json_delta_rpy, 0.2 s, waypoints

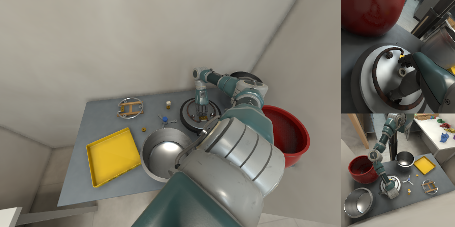R 269 -558 75, -7 -7 -99, -70 71 0, 90, tips 15 -4 125, 21 102 125, 4 100 126, -12 104 122, -28 105 102. Base. Head -48 56. Camera 99 -60 733, 37 -41 -83, -74 -67 0

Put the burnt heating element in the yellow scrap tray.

{"arm": {"position": {"x": 1.2, "y": 0.1, "z": -1.9}, "rotation": {"roll": -0.3, "pitch": -0.2, "yaw": 0.1}, "grip": 1.00, "thumb": {"thumb_x": 0.0, "thumb_y": -12.0, "thumb_z": -4.0}, "index": {"index_x": 0.0, "index_y": 6.0, "index_z": -2.0}, "middle": {"middle_x": -1.0, "middle_y": 15.0, "middle_z": -3.0}, "ring": {"ring_x": 0.0, "ring_y": 5.0, "ring_z": -1.0}, "little": {"little_x": 0.0, "little_y": 0.4, "little_z": -0.3}}, "head": {"pan": 0.1, "tilt": 0.0}}
